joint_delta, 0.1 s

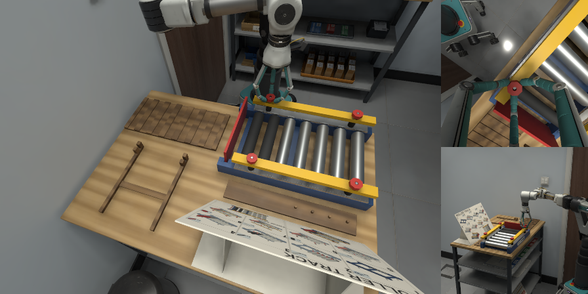R joints 96 98 -78 139 98 -98 93, 363 -430 115, 0 0 -100, 64 -77 0, 25, tips 0 -18 199, 16 10 199, -18 9 199. Torso joints 262. Base. Camera 720 -915 683, -47 33 -82, 65 75 -7

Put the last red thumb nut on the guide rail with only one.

R523501476497498502872485t499512497i485494495m518488493 B500500500
